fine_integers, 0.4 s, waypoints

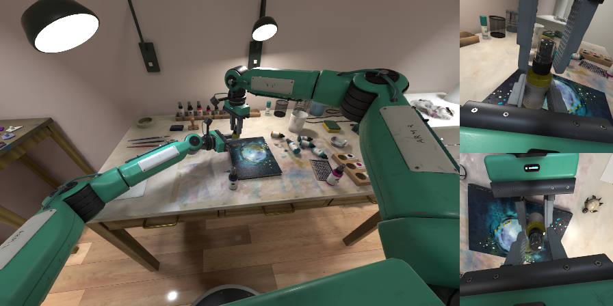R 696 -155 137, 0 0 -100, 92 40 0, 34. L 697 -163 89, 27 -95 -17, -96 -28 2, 32. Base. Camera 139 -17 500, 74 -15 -66, -20 -98 0
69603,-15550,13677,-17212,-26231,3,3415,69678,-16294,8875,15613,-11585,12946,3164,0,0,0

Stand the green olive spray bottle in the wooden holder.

69609,-15607,13750,-4353,-31058,19,3415,69694,-16263,8839,15611,-11661,12990,2209,-17,-12,0
